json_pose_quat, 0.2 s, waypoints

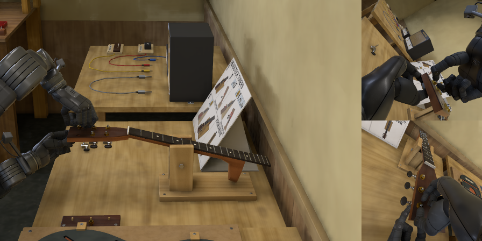R 466 54 195, 0 0 -100, 87 -49 0, 7, tips 17 32 106, 18 63 108, 6 44 74, -10 41 65, -21 39 59. L 457 61 172, 95 -19 25, -19 -98 -2, 5, tips 15 -33 124, 15 -60 126, 7 -45 63, -10 -43 56, -22 -42 51. Base. Camera 295 -1468 865, 28 88 -39, 96 -30 2
{"right": {"position": [0.466, 0.054, 0.195], "rotation": [0.001, -0.862, -0.507, -0.001], "gripper": 0.007, "thumb": [0.017, 0.032, 0.106], "index": [0.018, 0.063, 0.108], "middle": [0.006, 0.044, 0.074], "ring": [-0.010, 0.041, 0.065], "little": [-0.021, 0.039, 0.059]}, "left": {"position": [0.457, 0.061, 0.172], "rotation": [0.072, 0.608, -0.066, 0.788], "gripper": 0.005, "thumb": [0.015, -0.033, 0.124], "index": [0.015, -0.060, 0.126], "middle": [0.007, -0.045, 0.063], "ring": [-0.010, -0.043, 0.056], "little": [-0.022, -0.042, 0.051]}, "base": [0.000, 0.000, 0.000]}

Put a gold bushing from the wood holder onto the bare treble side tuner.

{"right": {"position": [0.468, 0.055, 0.195], "rotation": [0.001, -0.764, -0.645, 0.000], "index": [0.018, 0.063, 0.107], "middle": [0.006, 0.044, 0.073], "ring": [-0.010, 0.041, 0.066]}, "left": {"position": [0.457, 0.062, 0.174], "rotation": [0.072, 0.607, -0.066, 0.789], "gripper": 0.000, "thumb": [0.020, -0.051, 0.118], "index": [0.019, -0.041, 0.118], "middle": [0.007, -0.044, 0.063], "ring": [-0.010, -0.042, 0.056], "little": [-0.021, -0.041, 0.052]}}
